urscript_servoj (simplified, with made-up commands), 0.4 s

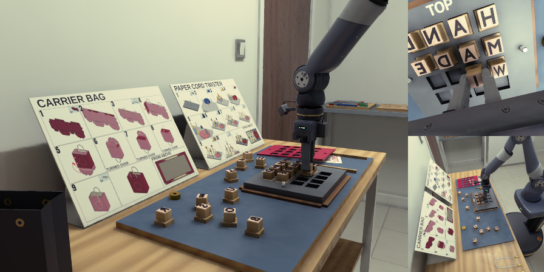R joints 19 38 103 0 39 -19, 428 -127 69, 0 0 -100, 0 -100 0, 22. Torso joints 511. Base. Camera 154 784 337, 54 -82 -20, -84 -55 -1
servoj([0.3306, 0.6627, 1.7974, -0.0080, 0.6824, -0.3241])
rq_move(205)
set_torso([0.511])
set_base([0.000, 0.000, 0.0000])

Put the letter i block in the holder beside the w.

servoj([0.3322, 0.6871, 1.8021, -0.0078, 0.6489, -0.3195])
rq_move(255)
set_base([0.000, 0.000, 0.0003])
